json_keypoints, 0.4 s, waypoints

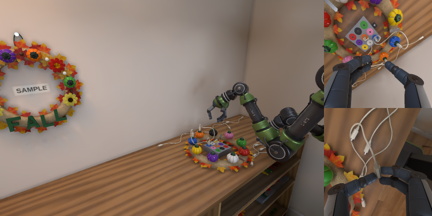R 344 60 64, 6 -12 -99, -88 -47 0, 4, tips 0 -11 128, 12 12 131, -12 9 130. L 567 288 233, 32 -1 -95, 67 71 22, 30, tips 0 24 145, 12 -23 146, -12 -23 147. Base. Camera -93 1071 630, 81 -49 -31, -53 -85 -3
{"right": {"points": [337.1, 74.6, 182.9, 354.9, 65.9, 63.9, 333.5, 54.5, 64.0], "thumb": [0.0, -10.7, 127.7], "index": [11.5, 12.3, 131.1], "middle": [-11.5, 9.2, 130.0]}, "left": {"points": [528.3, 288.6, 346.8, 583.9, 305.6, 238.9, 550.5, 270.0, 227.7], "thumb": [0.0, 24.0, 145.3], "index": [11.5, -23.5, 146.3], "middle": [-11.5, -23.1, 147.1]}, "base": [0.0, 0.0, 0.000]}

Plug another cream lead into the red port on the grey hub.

{"right": {"points": [373.9, -2.0, 232.0, 342.9, 25.8, 119.0, 324.8, 18.9, 124.0], "thumb": [0.0, -3.0, 123.5], "index": [11.5, 3.0, 125.8], "middle": [-11.5, 2.2, 125.2]}, "left": {"points": [528.4, 288.8, 346.5, 584.1, 305.7, 238.6, 550.7, 270.1, 227.4], "thumb": [0.0, 24.8, 145.4], "index": [11.5, -23.9, 146.3], "middle": [-11.5, -23.0, 147.2]}, "base": [0.1, -0.1, 0.000]}
